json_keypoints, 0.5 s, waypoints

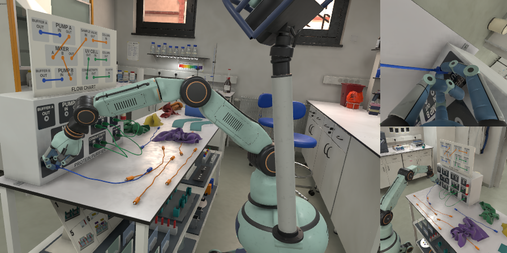R 668 292 67, 53 2 -85, 85 2 53, 19, tips 0 28 102, 11 -4 141, -12 -3 141. Base. Camera 10 928 455, 27 -93 -25, -95 -29 8
{"arm": {"points": [603.8, 289.6, 168.6, 651.4, 291.2, 56.8, 684.4, 292.0, 77.6], "thumb": [0.0, 28.3, 102.2], "index": [11.3, -3.7, 140.7], "middle": [-11.8, -3.4, 140.9]}, "base": [0.0, 0.0, 0.000]}

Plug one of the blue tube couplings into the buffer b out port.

{"arm": {"points": [612.9, 289.3, 169.5, 666.8, 291.2, 61.5, 688.3, 291.7, 75.3], "thumb": [0.0, 28.2, 102.2], "index": [-7.3, -4.1, 130.3], "middle": [7.6, -3.9, 130.4]}}
